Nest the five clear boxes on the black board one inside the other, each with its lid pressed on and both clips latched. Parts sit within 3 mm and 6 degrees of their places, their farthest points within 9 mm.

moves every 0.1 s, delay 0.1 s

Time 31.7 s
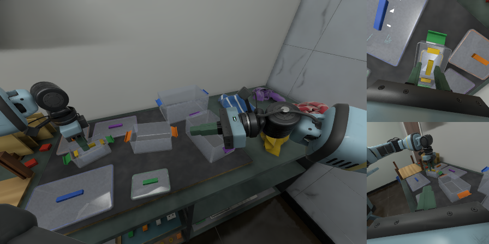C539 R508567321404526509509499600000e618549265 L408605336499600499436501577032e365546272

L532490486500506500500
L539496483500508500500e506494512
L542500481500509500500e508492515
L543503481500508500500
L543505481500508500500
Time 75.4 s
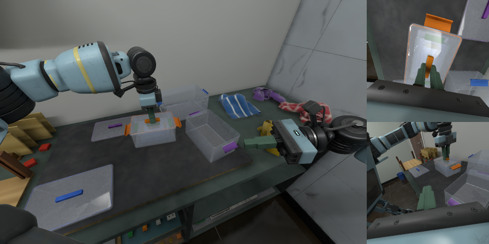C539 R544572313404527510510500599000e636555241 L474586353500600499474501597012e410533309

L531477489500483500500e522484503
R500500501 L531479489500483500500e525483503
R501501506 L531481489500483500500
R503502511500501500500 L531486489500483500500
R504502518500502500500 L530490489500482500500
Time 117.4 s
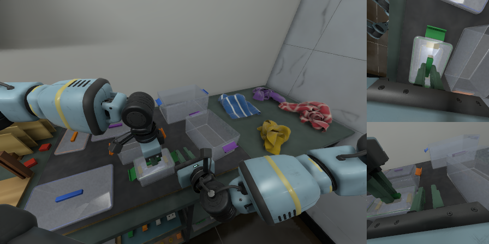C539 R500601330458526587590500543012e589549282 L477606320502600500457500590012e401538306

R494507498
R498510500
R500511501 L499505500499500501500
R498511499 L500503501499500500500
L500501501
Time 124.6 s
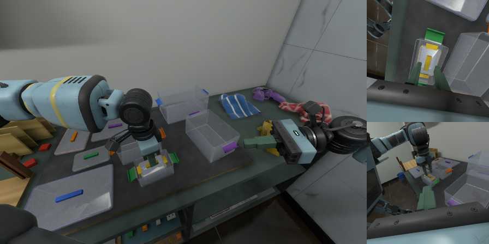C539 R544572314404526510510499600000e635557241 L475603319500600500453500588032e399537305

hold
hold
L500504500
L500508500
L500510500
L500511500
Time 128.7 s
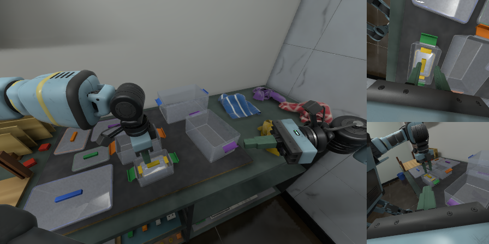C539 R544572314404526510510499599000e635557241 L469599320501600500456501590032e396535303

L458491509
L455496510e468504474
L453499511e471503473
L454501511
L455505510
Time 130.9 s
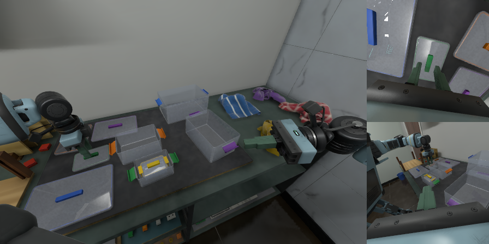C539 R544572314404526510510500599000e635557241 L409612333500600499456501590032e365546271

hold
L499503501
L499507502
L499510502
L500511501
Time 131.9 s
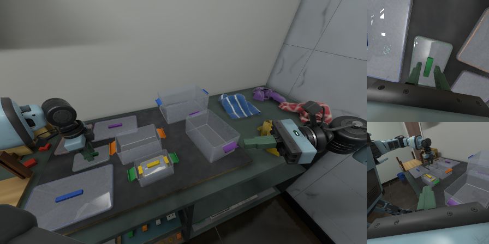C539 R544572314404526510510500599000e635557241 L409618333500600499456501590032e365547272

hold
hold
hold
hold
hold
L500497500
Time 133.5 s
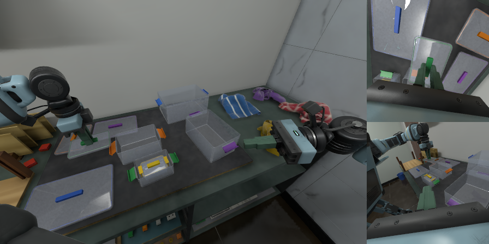C539 R544572314404526510510500599000e635557241 L421593331500600500456500590012e367542274

L546498490e518491524
L546500490e521490525
L546500490
L546500489
L546501489
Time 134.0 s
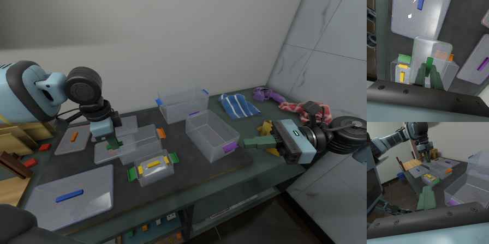C539 R544573314404526510510499599000e635557241 L447593326500600500456500590012e377536288

L546502490
L544503491e533493524
L538509492e530494520
L532513493
L523515495
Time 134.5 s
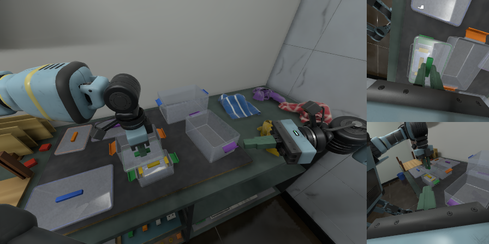C539 R544573314404526510510499599000e635557241 L471596321500600500456500590012e394533302

L514515497
L506512498
L502508499
hold
hold
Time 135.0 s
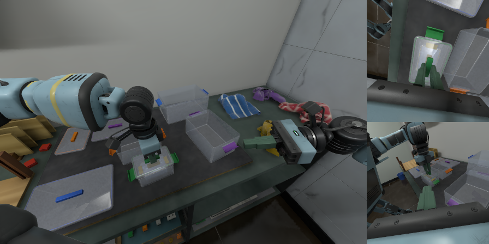C539 R544573314404526510510499599000e635557241 L476602319500600500456500590012e401536306

hold
L500502500
L501505500
L501507500
L500509500
L500510500
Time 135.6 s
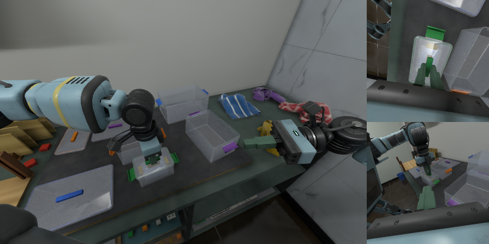C539 R544573314404526510510500599000e635557241 L476604319500600500456500590012e401537306

L500510500
L500509500
hold
hold
hold
L500508500
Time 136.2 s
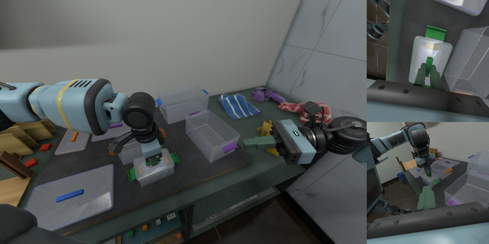C539 R544573314404526510510499599000e635557242 L477606320500600500456500590012e401538307

L500505500
L499499500
L500491501
L504480502500499499500
Re500501500 L508472504500496500500e507484501
L515468508500493500500e516482504
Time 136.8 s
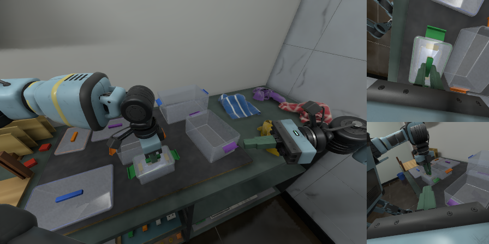C539 R544572314404526510510499599000e636557241 L477600320501600500455500589012e401536306

L522468512500490500500e522482506
L529471515500487500500e529483508
L534474518500485500500
L537476520500483500500
L537479520500483500500
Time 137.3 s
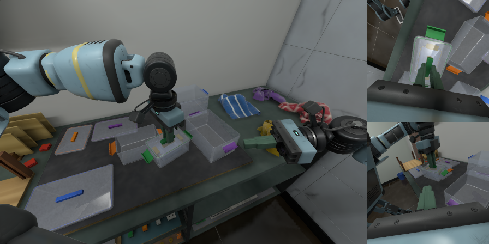C539 R544573314404526510510499599000e635557241 L492584328500600500435500576012e415527310

L538479520500483500500
R500501501 L538481520500483500500
R500502504500502499500 L537483520500483500500e543490499
R499504508500503499500 L537484520501483500500
R498506511500504500500 L537484520501483500500
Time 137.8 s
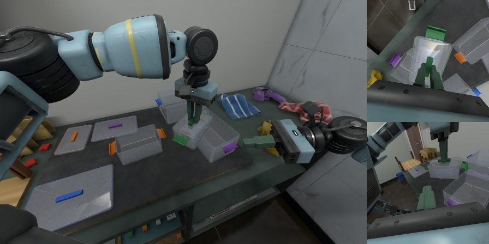C539 R544573315404527512512499599000e635557242 L513573340500600499414500551012e438522312

R498508513500506501500 L536485519501484499500
R498508513500506500500 L531487517501486499500
R498507513500506500500 L525490514500488500500
R499505511500505500500 L517493510500491500500
R499504507500503500500 L511496507501495500500
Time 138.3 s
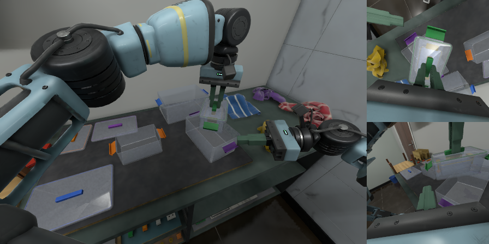C539 R543577322406526521522500598000e634559244 L530566349500600500403500526012e463521308

R499502503 L505498504501498500500
R500501501500501500500
R500500500
hold
hold
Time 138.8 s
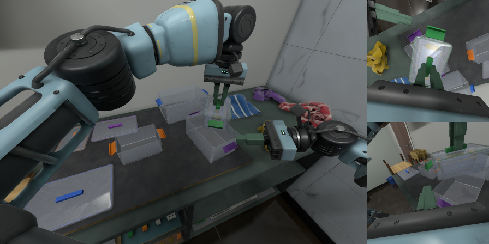C539 R543578323406526523524500597000e634559244 L532566350500600501403500523012e469522306

hold
hold
R501499499
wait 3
R484500505
R468499510
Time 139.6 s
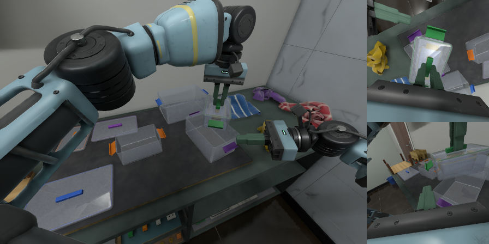C539 R543578323406526523524500597000e634559244 L532566350500600501403500523012e469522306

R461499512e483496527
R465498511
R479490504
R493482498
R499479494 L500499499
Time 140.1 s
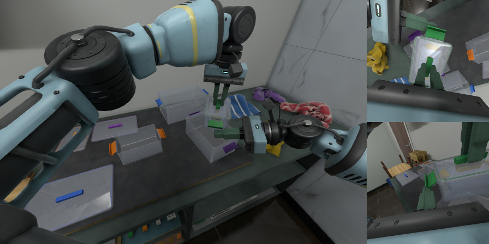C539 R527576328406526523524500597000e627558255 L532566350500600501403500523012e469522306

R499479495
R500482501
R502485509
R504489515
R505492519
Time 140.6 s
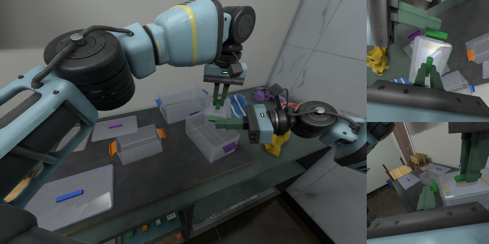C539 R526565328406526523524500597000e627552255 L532566350500600501403500523012e469522306

R506492520
R507491521
R507492518
hold
hold
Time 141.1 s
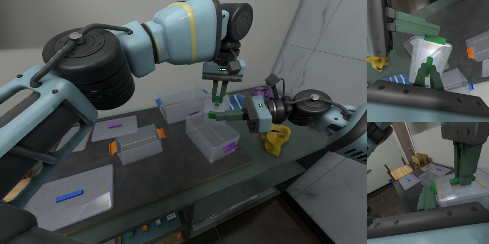C539 R527563333406527519520501598000e624552259 L531564353501600503402500521012e469521306

hold
R505496509
R504498505
R503500499 L503505489497502501500
R503502493e508497491 L502504491
R505504486
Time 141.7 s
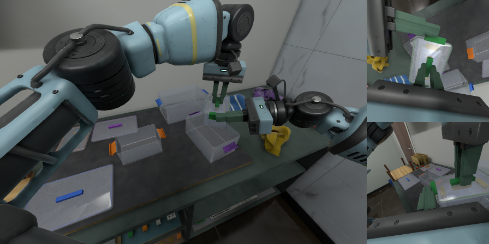C539 R527564331406527521522501598000e625552258 L531565351500600502402500522012e469522306

R510505480
R523507477
R536508481
R535510498 L500499497
R527511518 L499500494
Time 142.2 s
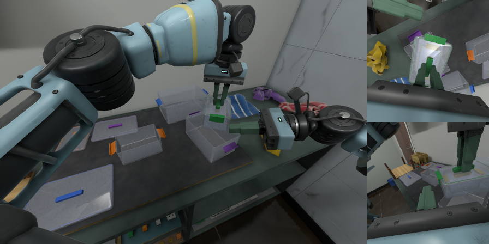C539 R537567322406526524524500597000e633553246 L532566350500600500403500523012e469522306

R518513536 L496500489
R513514547e479506530 L494500483e482491503
R511513550 L494499478
R511513550 L495499477
R507513546 L496500482
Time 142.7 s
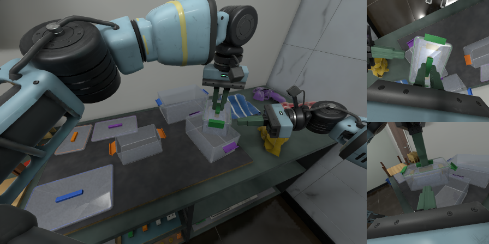C539 R548573341406526523524500597000e626558256 L530566342500600501403500523012e461519308

R498511540 L497500489
R480506525
R464501509
R463498501 L500499499
R472497499
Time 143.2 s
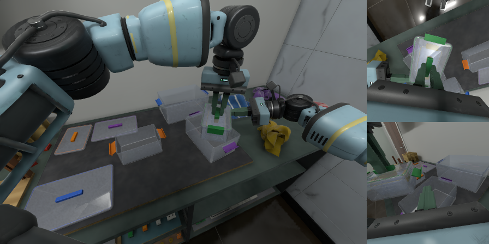C539 R541578358406526523524500597000e610561270 L529566337500600500403500523012e457518308

R486490502e496491505
R496482504
R501479505
R501480505
R500482500
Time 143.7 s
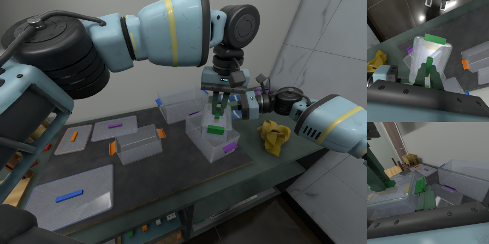C539 R534571359406526523524500597000e608556272 L529566337500600501403500523012e457517308

R498484492
R497489484
R496491481
R494491480
R492491479
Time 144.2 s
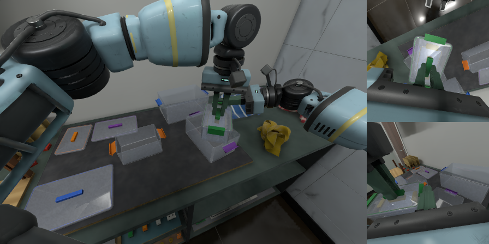C539 R534564355407527525526499597000e613553269 L529565336500600500403501524012e457517308

R491493483
hold
hold
hold
R492498489
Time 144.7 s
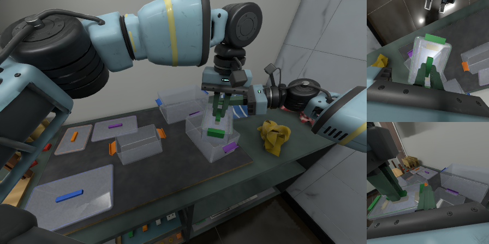C539 R534563353408527527528499596000e616552267 L529565334500600498403501525012e456517308

R492498491
R493499495
R495499498
R497500501
R500501505
R506502507 L498502505501499500500
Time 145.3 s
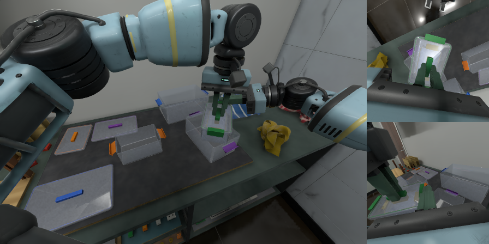C539 R534563355407526525526499597000e613552269 L529565336500600499403500524012e457517308

R514503508 L495502503500501500500
R524504505 L487503502500504501500
R530503501 L478505503500508501500
R533502498e509497493 L466507505499512501500e467503505
R530501495 L456509506499516501500e459503505
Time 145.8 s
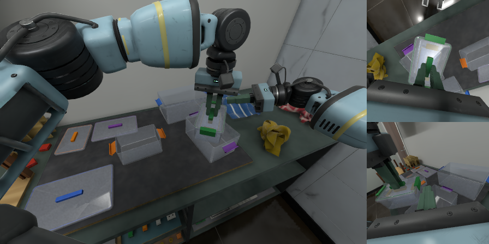C539 R543564357406526523524500597000e612554270 L523567338499600500404499530012e451518310

R523500495 L450511506499518501500e454506504
R514501497 L448512506498518501500e454508502
R507500499 L448512507498518501500
L448512507499518502500
L448512507499519502500
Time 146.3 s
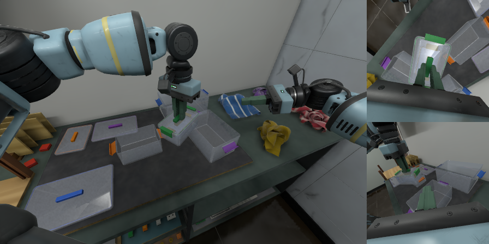C539 R554564356406526523524500597000e616553266 L496574341498600498419499559012e426522311

R499500500 L448512507499519501500e459509491
L448512507499518501500e462507489
L451510507499518502500
L458510506499515502500
L467509505499512501500
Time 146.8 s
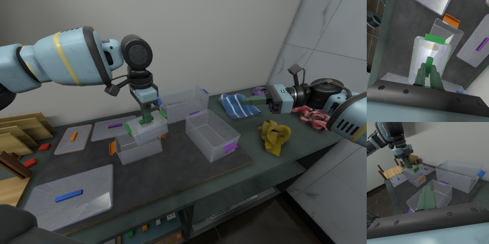C539 R554564356406526523524500597000e616552266 L467580344494600497445499584012e404528306

L478506503499508500500
L488504501500504500500
L495502500500502501500
L499500500
hold
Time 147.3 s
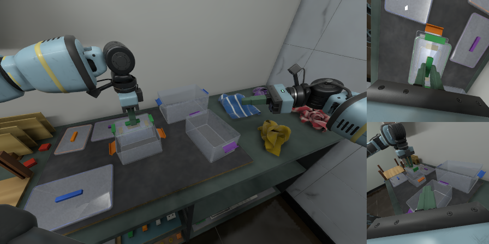C539 R554564356406526523524500597000e616552266 L456583345493600497457500590012e397531303

hold
L500503500
L500509500
L500519500
L501527500e500509502
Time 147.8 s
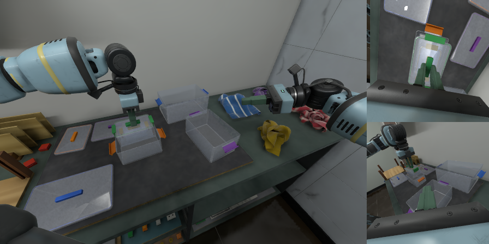C539 R554564356406526523524500597000e616552266 L456585345493600497457500590012e397532303

L500533500e500509502
L500534500
L500526500
L500516500
L500509500
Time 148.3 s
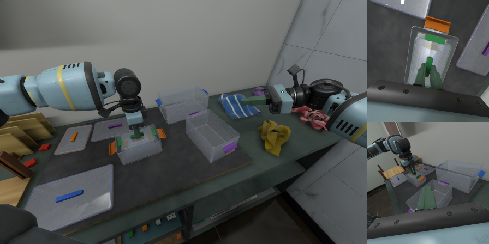C539 R554564356406526523524500597000e616553266 L456602345493600497457500590012e397538304

L500506499
L500503500
hold
hold
L500500500500500500520
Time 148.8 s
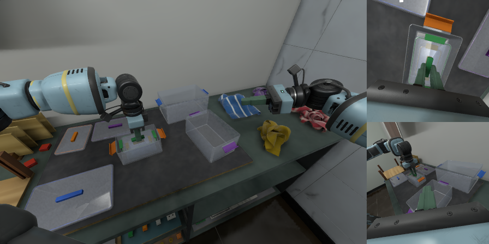C539 R554564356406526523524500597000e616553267 L456605345492600497457500590012e397539304

hold
hold
hold
hold
L500499500
L500496500
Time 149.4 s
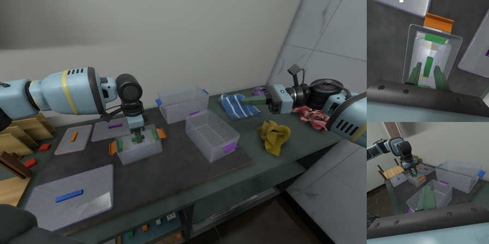C539 R554564356406526523524500597000e616553267 L456605345492600497457500590032e397539304

L499490500
L497485500500498500500
L491483501500495500500
L485484503501493500500
R500500500 L479489505501490500500
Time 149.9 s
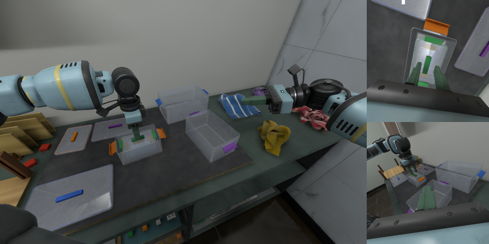C539 R554564356406526523524500597000e616553267 L454599346493600497454499589032e395537303

L474495505501487500500e485498491
L471499505500485500500e484499489
L471499505501485499500e485501488
L471500505501485499500e484503488
L470500506501485500500e487501489
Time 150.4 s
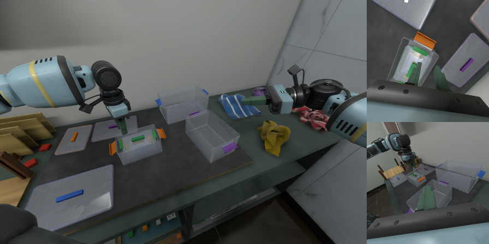C539 R554565356406526523524500597000e616553267 L440596348494600497434498575032e387537297

L470500506501485500500
L470501505501485500500
L470502506501485500500
L469502506501485499500
L468505506501484499500
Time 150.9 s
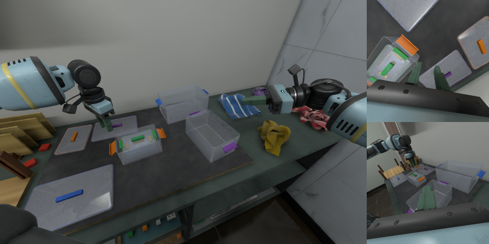C539 R554564356406526523524500597000e616553267 L424596351495600497415497553032e380538291

L467507506501483500500
L466510507501482500500
L464511507501482499500
L464512507501482499500e493504493
L465512507501482500500e495502494
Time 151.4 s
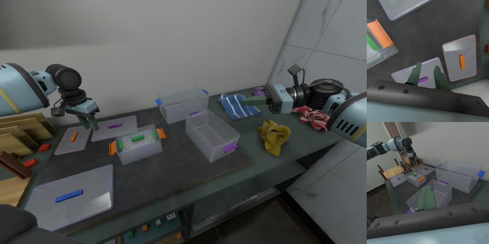C539 R554564356406526523524500597000e616553267 L405600354497600498402498522032e374542285

L465512507501482500500e496503495
L464512506501482500500e496505495
L465512507501483500500e498505498
L468512507501484500500e499504498
L474512505501487500500e500503500
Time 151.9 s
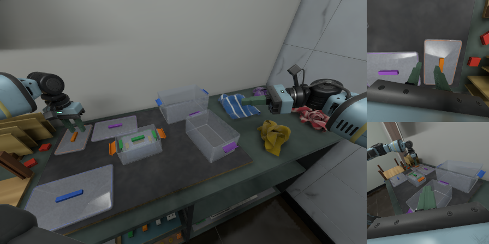C539 R554564356406526523524500597000e616553267 L385607358498600499401498488032e372544283

L480510504501490500500
L488507503501494500500
L494505501500497500500
L498503500
hold
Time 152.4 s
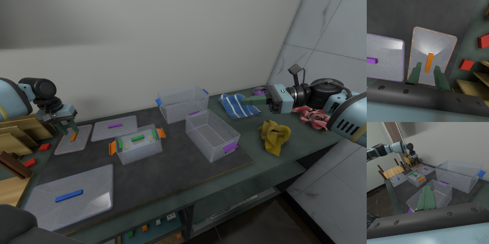C539 R554564356406526523524500597000e616553266 L375611359499600500404499471032e373545283

hold
hold
L500503500
L499507500
L499510500
L499511500
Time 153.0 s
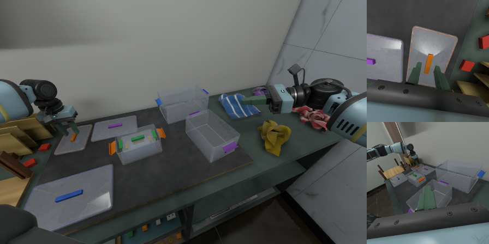C539 R554564356406526523524500597000e616553266 L375613359498600500404498471032e373546283

L499510500
L500507501
L501504500
hold
hold
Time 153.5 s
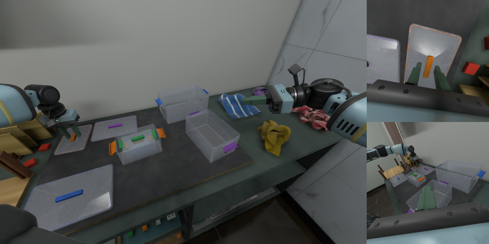C539 R554564356406526523524500597000e616552266 L375618359498600500404498471032e373547284

L500500500500500500468
hold
hold
hold
hold
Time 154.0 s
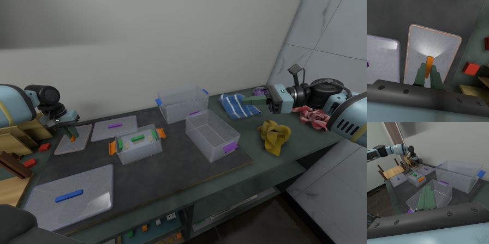C539 R554564356406526523524500597000e616553266 L375618359498600500404498471013e373547284

hold
L500497500
L501493500500501500500
L506487499500503500500
L513483498500506500500
L521481496500511500500
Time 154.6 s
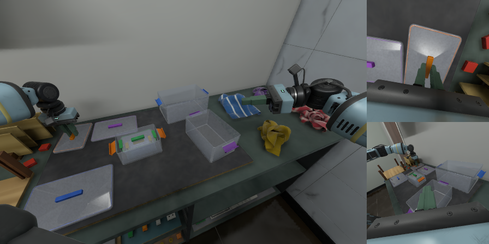C539 R554564356406526523524500597000e616552266 L377614359498600500403498475012e373546283

L528481494500514500500
L533482493500517500500
L536484493500518499500e501493502
L537484493500518499500e502490503
L537484493500519500500e505494505
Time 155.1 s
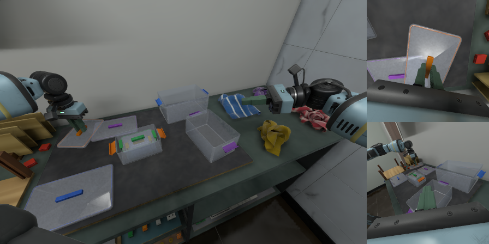C539 R554564356406526523524500597000e616553267 L394604356499600500400499504012e372543282

L537485493499519500500e505495506
L537486493499518500500
L537488493500518500500
L537491493500519500500
L537494493500519499500
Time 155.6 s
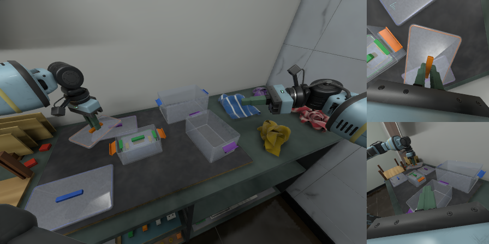C539 R554564356406526523524500597000e616553267 L415597353499600500408499539012e375540285

L536497493500518499500
L536498493500518500500e512494513
L537499493500519500500e514494514
L537500493500519500500e515496514
L536501493500518500500e517498514
